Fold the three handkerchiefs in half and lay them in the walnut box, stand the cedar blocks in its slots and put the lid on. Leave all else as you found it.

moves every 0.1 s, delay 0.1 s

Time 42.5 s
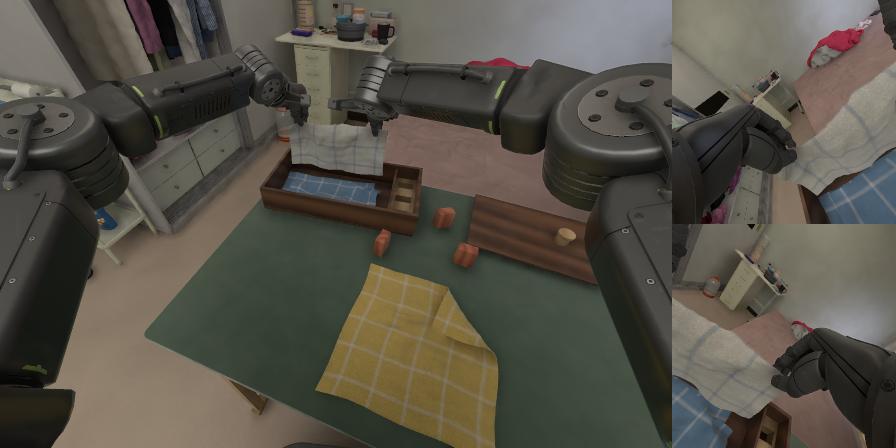C546 R523579401508595529525470592000t513530604i521541605m506544605r492536548l482535543e556536304 L479579412508596528475530408000t514469603i520457604m505461605r492464547l482465543e432544314

R497543489493500502500 L497543489494500502500e500516501
R494539476490500503500 L493539477490500503500
R493535469488500503500 L492535469488500504500
R492532466487500504500 L491533465487500504500
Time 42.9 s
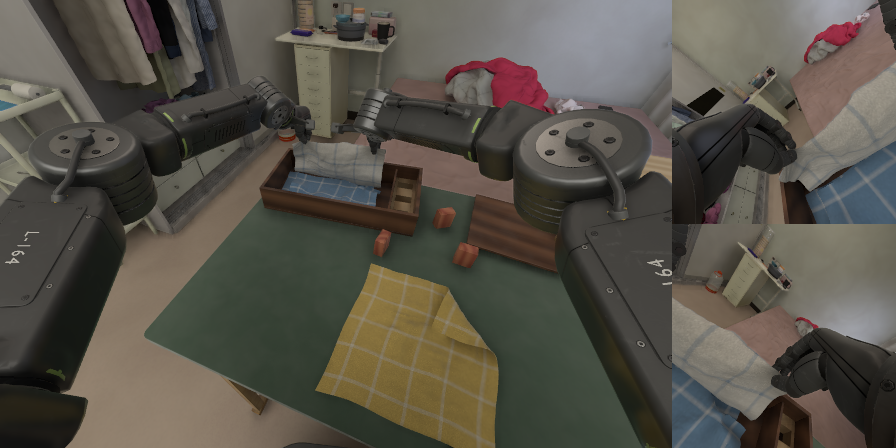C546 R523593399506597523525477594000t513530604i521541605m506544605r492536548l482535543e558541305 L479592410506597523474524406000t514469603i520457604m505461605r492464547l482465543e430548314

R491531464486500504500e509505500 L491531464486500504500
R491530464486500504500e508503499 L491529463486500504500
R491528464486500504500m499494497 L491528464486500504500
R492527466486500503500 L491527466486500504500
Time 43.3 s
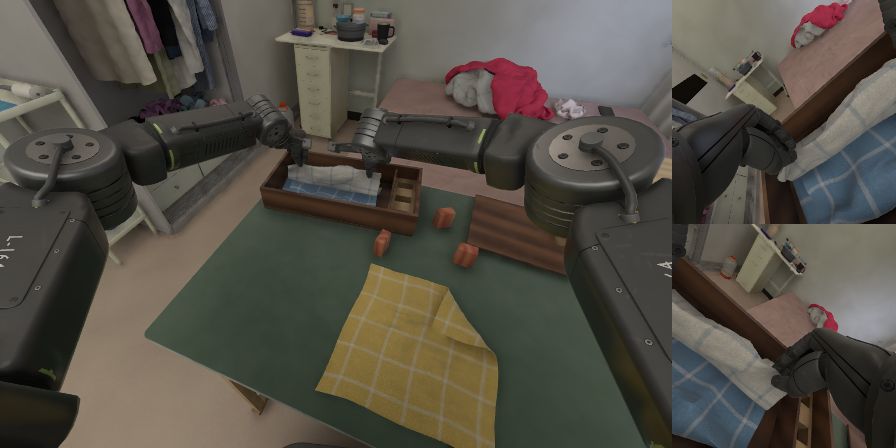C546 R520602388502600509526491596000t513530604i521541605m506544605r492536548l482535543e561542305 L476602400502600509474509404000t514469603i520457604m505461605r492464547l482465543e424549312

R493525469487500503500 L492525470487500503500
R494522473487500503500 L494522474487500503500
R495518479489500503500 L495518478489500503500
R496514483491500503500i498494498 L496514482491500503500t499492498e502501501
